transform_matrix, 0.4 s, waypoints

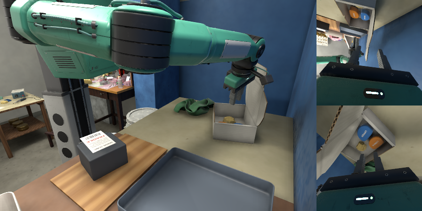R 661 29 168, -1 39 -92, -62 -73 -30, 24. L 733 304 243, 3 -86 -51, 100 4 0, 46. Base. Camera 579 -649 396, -30 88 -37, 95 31 -3
right matrix: 0.785 -0.619 -0.014 0.661 -0.565 -0.726 0.391 0.029 -0.252 -0.299 -0.920 0.168; gripper: 0.024
left matrix: -0.019 0.999 0.030 0.733 0.506 0.036 -0.862 0.304 -0.862 -0.001 -0.506 0.243; gripper: 0.046
base: 0.000 0.000 0.000

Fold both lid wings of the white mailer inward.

right matrix: 0.382 -0.919 0.099 0.671 -0.733 -0.235 0.638 -0.041 -0.563 -0.316 -0.763 0.200
